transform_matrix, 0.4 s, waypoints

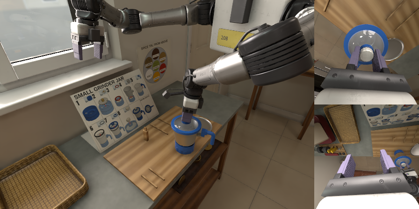R 641 -210 460, 21 1 -98, -94 -29 -20, 66. L 352 11 199, 11 -10 -99, -68 -74 0, 35. Base. Camera 776 465 645, -44 -72 -53, -84 54 -3
right matrix: 0.283 -0.937 0.207 0.641 -0.958 -0.287 0.009 -0.210 0.051 -0.201 -0.978 0.460; gripper: 0.066
left matrix: 0.729 -0.676 0.111 0.352 -0.668 -0.737 -0.101 0.011 0.150 0.000 -0.989 0.199; gripper: 0.035
base: 0.000 0.000 0.000

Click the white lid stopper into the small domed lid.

right matrix: 0.283 -0.936 0.207 0.642 -0.958 -0.287 0.009 -0.210 0.051 -0.201 -0.978 0.460; gripper: 0.065
left matrix: 0.729 -0.676 0.110 0.352 -0.668 -0.737 -0.101 0.011 0.150 0.000 -0.989 0.195; gripper: 0.054
